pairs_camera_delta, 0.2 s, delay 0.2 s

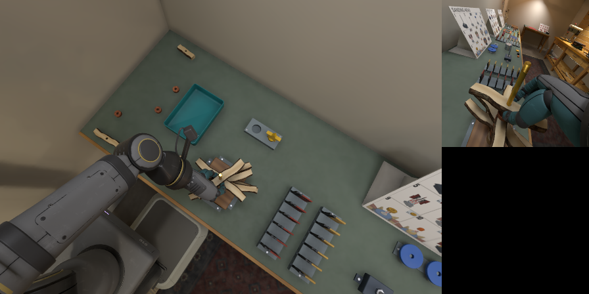R -6 83 498, 35 -3 94, 58 79 -18, 9, tips 12 24 104, 13 52 105, 5 38 52. Base. Camera 729, 0 -23 -97

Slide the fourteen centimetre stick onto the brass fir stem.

position x=+0 y=+1 z=+8 rotation rx=+0.1 ry=-0.1 rz=+0.0 grip=+1 thumb thumb_x=+0 thumb_y=-2 thumb_z=+0 index index_x=+0 index_y=+2 index_z=+1 middle middle_x=+0 middle_y=+0 middle_z=+1
